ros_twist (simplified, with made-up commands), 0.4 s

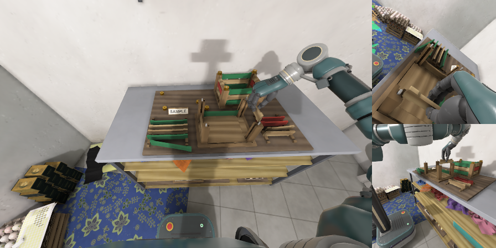R 517 -335 980, -2 3 -100, 1 100 3, 3, tips 15 38 124, 24 56 125, 7 56 125, -10 42 56, -22 42 51. Base. Camera 130 -30 1358, 63 0 -77, -2 -100 -2

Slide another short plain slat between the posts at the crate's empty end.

twist: {linear: {x: 0.003, y: 0.002, z: -0.025}, angular: {x: 0.00, y: -0.02, z: 0.00}}
gripper: {position: 0.000}
thumb: {thumb_x: 0.000, thumb_y: 0.000, thumb_z: 0.000}
index: {index_x: 0.000, index_y: 0.000, index_z: 0.000}
middle: {middle_x: 0.000, middle_y: 0.000, middle_z: 0.000}
ring: {ring_x: 0.000, ring_y: 0.000, ring_z: 0.000}
little: {little_x: 0.000, little_y: 0.000, little_z: 0.000}
cmd_vel: {linear: {x: 0.000, y: 0.000}, angular: {z: 0.000}}
